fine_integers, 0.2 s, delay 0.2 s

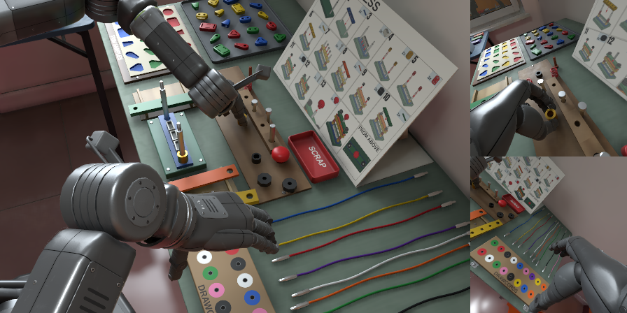R 439 -256 246, 0 0 -100, 97 25 0, 96, tips 15 -12 123, 21 106 124, 4 106 125, -13 107 122, -28 104 102. L 607 196 27, 37 0 -93, -1 -100 0, 14, tips 15 -32 124, 24 -60 125, 6 -61 125, -10 -40 63, -21 -39 57. Camera 377 -574 784, 18 64 -74, 96 -28 -1
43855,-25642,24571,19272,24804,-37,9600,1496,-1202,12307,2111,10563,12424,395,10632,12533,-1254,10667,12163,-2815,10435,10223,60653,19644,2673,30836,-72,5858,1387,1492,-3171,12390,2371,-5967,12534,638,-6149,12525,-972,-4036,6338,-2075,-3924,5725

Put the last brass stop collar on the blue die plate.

43834,-25631,24592,19262,24794,-44,9600,1492,-1200,12307,2113,10562,12425,393,10631,12533,-1256,10665,12164,-2816,10434,10224,58806,20258,6063,30387,-2907,5854,0,1609,-4515,11980,2280,-5158,12332,617,-5492,12249,-967,-4032,5943,-2059,-3926,5428
